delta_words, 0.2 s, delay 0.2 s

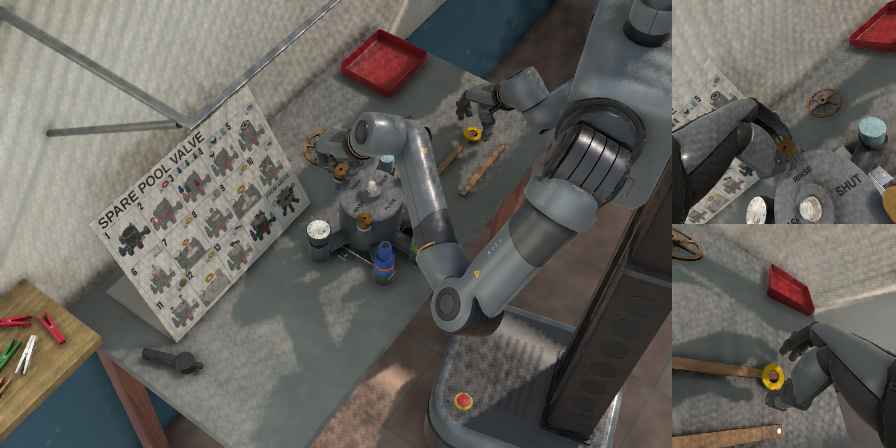R 320 1367 1288, 0 100 -1, -48 1 88, 62, tips 17 8 123, 27 86 125, 6 86 124, -13 40 67. L 15 1268 1073, 1 100 0, 74 0 -67, 21, tips 16 -26 123, 25 -63 125, 6 -63 124, -14 -43 57. Camera 1407, 0 80 59, 100 0 0

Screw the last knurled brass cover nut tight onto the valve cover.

R right 0 open 1t500500500i500500500m500500500r500500500 L up 1 cw 12 close 15t503480495i499510497m500510496r500501501
